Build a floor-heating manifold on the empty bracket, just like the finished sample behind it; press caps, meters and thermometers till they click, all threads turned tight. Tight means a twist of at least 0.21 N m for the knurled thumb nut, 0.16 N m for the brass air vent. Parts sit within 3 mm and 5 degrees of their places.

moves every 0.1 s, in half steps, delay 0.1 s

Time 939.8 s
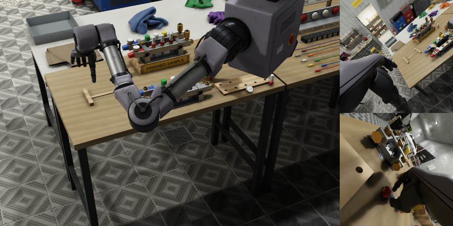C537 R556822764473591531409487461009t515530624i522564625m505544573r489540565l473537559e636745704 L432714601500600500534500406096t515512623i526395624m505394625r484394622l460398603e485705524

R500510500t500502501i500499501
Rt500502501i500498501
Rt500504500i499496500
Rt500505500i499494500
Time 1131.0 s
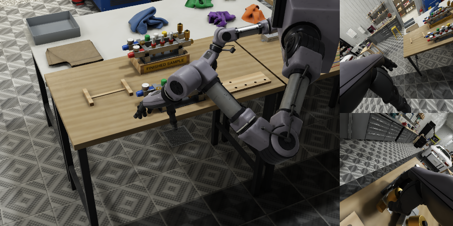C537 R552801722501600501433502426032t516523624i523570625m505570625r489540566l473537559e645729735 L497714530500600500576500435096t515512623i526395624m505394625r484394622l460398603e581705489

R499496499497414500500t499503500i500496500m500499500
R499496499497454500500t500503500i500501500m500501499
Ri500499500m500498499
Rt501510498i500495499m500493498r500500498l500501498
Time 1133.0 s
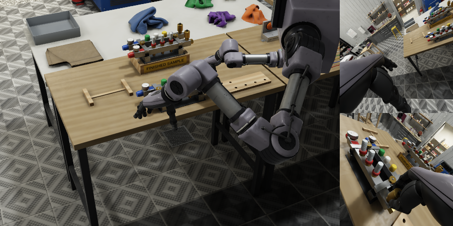C537 R551800722499600499428500569024t515527624i522566625m505567625r488542556l472540551e651751694 L497714530500600500576500435096t515512623i526395624m505394625r484394622l460398603e581705489

R503500500501608496500
R503500500501608496500
R503500500500606497500t501513496i499493498m500491497
R503500500500606497500t500505499i500498499m500497499
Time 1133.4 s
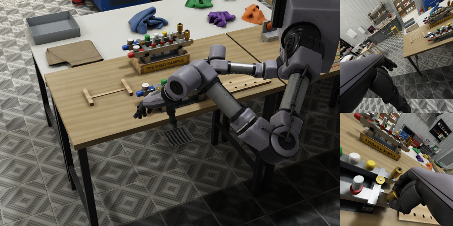C537 R551800722499600499487501599024t516527624i522566625m505566625r488542556l472540551e634757678 L497714530500600500576500435096t515512623i526395624m505394625r484394622l460398603e581705489

R504500499500594497500t499500500i500501500m500501500
R503500497500520497500t499500500
R503500497500442497500t500499500i500501500m500501500
R503500497501404499500m500501500
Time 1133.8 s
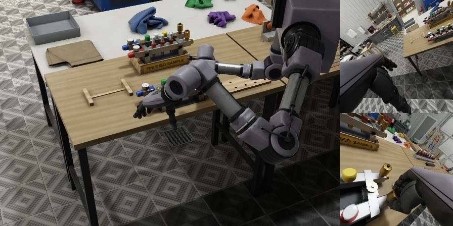C537 R551800722499600500539501592028t515525624i522568625m505568626r488542556l472540551e620758677 L497714530500600500576500435096t515512623i526395624m505394625r484394622l460398603e581705489

R499500499500394500500t500497500i500502500m500503500
R499500499500390500500t500495500i500505500m500506500r500499503l500499502
R500498500500394503500i501505500m500504500r500499505l500499504
R500498500500392503500i500503500r500499505l500499505
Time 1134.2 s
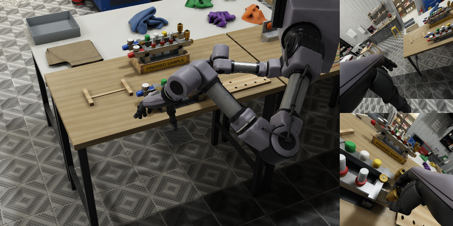C537 R551801722501600499469501595034t515523624i523571625m505571626r488542557l472539552e638757679 L497714530500600500576500435096t515512623i526395624m505394625r484394622l460398603e581705489

R500496500500392503500r500499506l500499505
R500496500499394501500r500499505l500499504
R501498499499392501500
R500498500499394501500r500500502
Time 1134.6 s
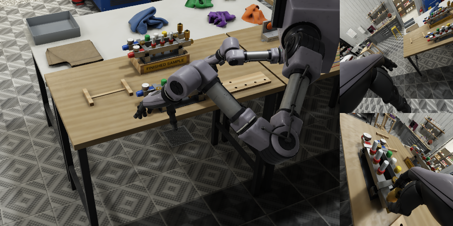C537 R551801722502600500408501538039t515520624i523574625m505574626r489540565l473538559e653748699 L497714530500600500576500435096t515512623i526395624m505394625r484394622l460398603e581705489

R500498500497394503500
R499496501497394503500
R501496501499392501500t500501500i500498500m500498500
R499496501499394501500t500504500i500495500m500494500
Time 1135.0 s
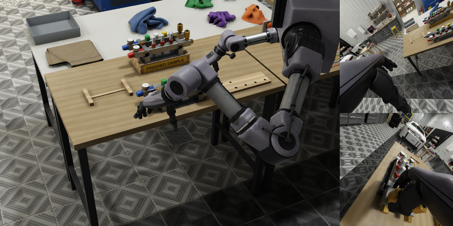C537 R552801722501600501407501464039t515520624i523574625m505573626r489540566l473537559e653733726 L497714530500600500576500435096t515512623i526395624m505394625r484394622l460398603e581705489

R499498501497392500500
R497496500497394500500t500504500i500495500m500494500
R499496499497400500500t500504500i500495500m500499499
R499496499497436500500m500500499
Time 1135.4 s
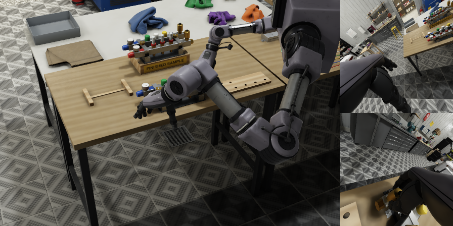C537 R552800722500600501457501410029t515524624i522568625m505568626r489540566l473537559e639730735 L497714530500600500576500435096t515512623i526395624m505394625r484394622l460398603e581705489

R499498499i500499500m500496499
Rt500510498i500496499m500493499r500500498l500500499
Rt501517495i499493497m500490497r500500497l500500497
Rt500513496i500495498m500493497r500500497
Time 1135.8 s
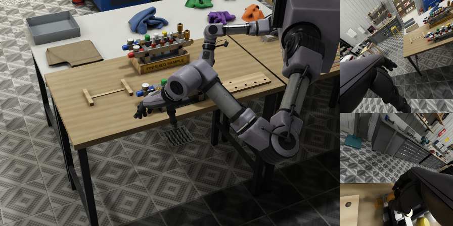C537 R552800722500600500475500403026t516525624i522565625m505566625r489540565l473538559e632734733 L497714530500600500576500435096t515512623i526395624m505394625r484394622l460398603e581705489

Rt500514497i500495499m500492498r500500497l500500498
R497498500500522500500t501520494i499492498m500489496r500500497l500500498
R497500500500562500500t501524492i499490497m500487495r500500497l500500498
R500500500500592500500t501524493i499491498r500500497l500500498
R500500500501604501500r500501497l500501498
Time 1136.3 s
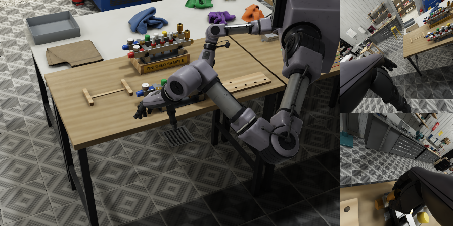C537 R552800722501600500457501410024t516526624i522564625m505565625r489540560l473538555e636732735 L497714530500600500576500435096t515512623i526395624m505394625r484394622l460398603e581705489

R499500501501604501500t502525492i499490497m500486495r500501497l500501498
R500500500501606501500i499489497l500501498
R500500500501604501500t502523493i499490497m500487495r500501499
R500500500501604501500t502520494i499492497m500488495r500501499l500501499
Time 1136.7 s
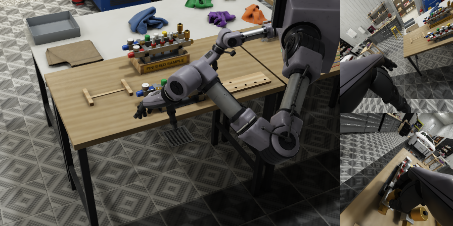C537 R551800721501600500406501465024t515527624i522565625m505566625r488541557l473539552e651731729 L497714530500600500576500435096t515512623i526395624m505394625r484394622l460398603e581705489

R501500501501606501500t502517495i499493498m500489496r500501499
R501500501503606500500t502515496m500489496l500501499
R501500501503606497500t502514496i499493498
R501500501503606497500
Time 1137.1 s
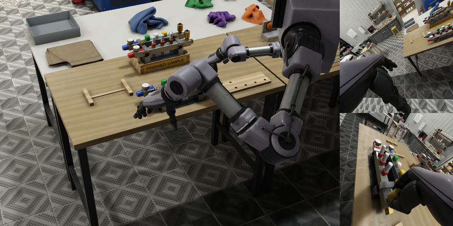C537 R551800722499600499407500538025t516527624i522566625m505567626r488543556l472540551e655746704 L497714530500600500576500435096t515512623i526395624m505394625r484394622l460398603e581705489

R501500501501606499500t501515496
R503500500501606499500t500517496i499492498m500488496
R503500500501606496500t500518495i499491497m500487495
R503500500501604496500
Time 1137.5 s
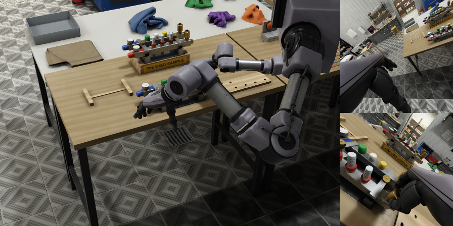C537 R551800722498600499452500588025t516527624i522566625m505566626r488543556l472540551e642756681 L497714530500600500576500435096t515512623i526395624m505394625r484394622l460398603e581705489

R504500499500608497500t500509498i500495499m500494498
R504500499500606497500t501500500i500501500m500500501
R503500497499558496500t500499500m500501500
R503500497499474496500i500501500
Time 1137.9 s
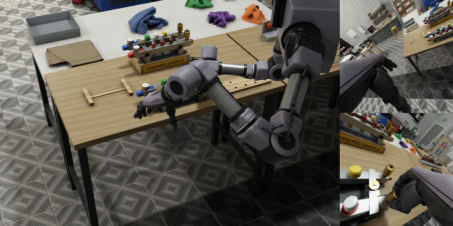C537 R551800722498600500535501594026t516526625i522566625m505567626r488543556l472540551e622758676 L497714530500600500576500435096t515512623i526395624m505394625r484394622l460398603e581705489

R504502496500412497500t500499500m500500499
R503502497501388499500t500499500i500501500m500501500
R501500499500386500500t500495500i500504500m500505500r500500501
R500498500499388501500i501506500m500506500r500498505l500499504
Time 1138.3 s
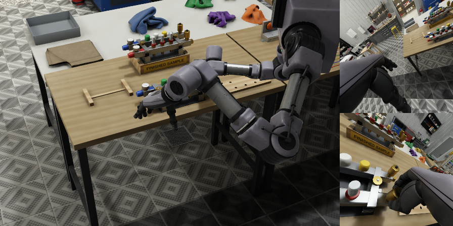C537 R551801722500600500492500600029t516525624i522569626m505569626r488543556l472540551e632758677 L497714530500600500576500435096t515512623i526395624m505394625r484394622l460398603e581705489

R501498499499388501500t499496500m500504499r500499505
R501498499500386503500i500502500r500499505l500499505
R501498499500384503500r500499505l500499504
R500498500499384501500r500499505l500499504
